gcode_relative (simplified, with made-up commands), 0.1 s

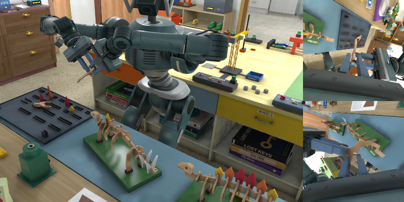R 413 -7 305, 2 72 -69, 50 -61 -62, 20. L 430 25 324, -1 -71 -70, 0 -70 71, 19. Base. Camera 1121 774 745, -72 -50 -49, -58 81 3

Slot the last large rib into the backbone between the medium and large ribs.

T1 G91 G1 X0.0 Y0.0 Z0.0 A0.0 B0.0 C0.0 S0.3
T2 G91 G1 X-0.1 Y-0.2 Z-0.3 A0.0 B0.0 C0.0 S0.0
